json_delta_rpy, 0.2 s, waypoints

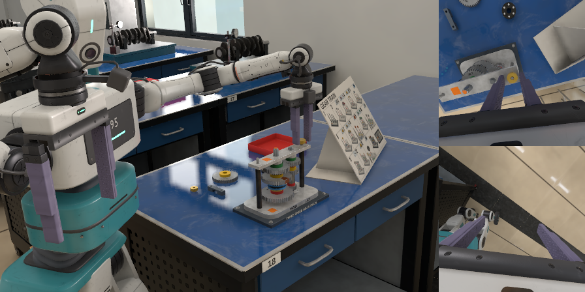R 333 -385 398, 0 0 -100, 0 -100 0, 128. L 464 547 190, 0 0 -100, 58 81 0, 36. Base. Camera 770 -944 731, -34 88 -34, 94 34 -6

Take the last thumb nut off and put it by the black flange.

{"right": {"position": {"x": -0.8, "y": -0.8, "z": -0.6}}, "left": {"position": {"x": -0.9, "y": 0.9, "z": -1.3}, "rotation": {"roll": 0.0, "pitch": 0.0, "yaw": -27.5}}, "base": {"forward": -0.6, "left": 0.0, "turn_left": 0.0}}
